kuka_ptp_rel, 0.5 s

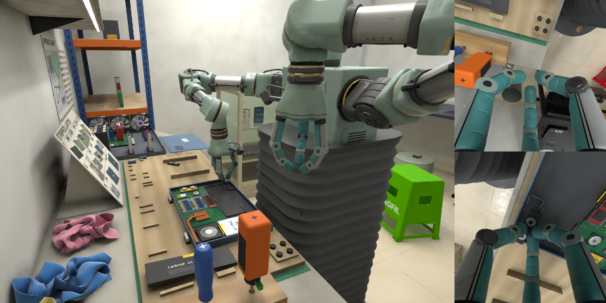R joints 94 37 -109 134 -120 88 -103, 322 -140 62, -10 1 -100, 99 -10 -10, 6, tips 0 -14 147, 8 7 145, -4 7 145. L joints 135 61 -112 127 -100 113 -110, 347 293 277, 0 0 -100, -72 -70 0, 16, tips 0 16 147, 14 -8 147, -14 -8 147. Torso joints 335. Base. Camera 651 672 467, -37 -87 -33, -92 39 0

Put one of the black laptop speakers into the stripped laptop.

R: PTP_REL {A1 -0.02, A2 -1.67, A3 0.10, A4 -0.28, A5 0.09, A6 -0.18, A7 -1.12}
R: GRIP(0.0)
L: GRIP(16.4)
